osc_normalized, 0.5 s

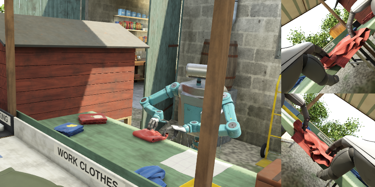R 564 -88 2, 62 26 -74, 68 29 67, 54, tips 15 12 125, 21 81 126, 4 81 125. L 562 71 2, 62 -26 -74, -68 29 -67, 52, tips 16 -16 124, 21 -82 126, 4 -84 125. Base. Camera 2073 1305 718, -69 -70 -20, -72 69 6

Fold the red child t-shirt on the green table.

[0.027, 0.018, -0.015, 0.093, -0.221, -0.020, -0.01, 0.001, 0.000, 0.000, 0.000, -0.010, 0.000, 0.000, -0.012, -0.003, 0.025, -0.013, -0.016, -0.089, -0.226, 0.009, -0.05, 0.001, 0.016, 0.000, 0.000, 0.007, 0.000, 0.000, 0.008, 0.000, 0.000, 0.000, 0.000]
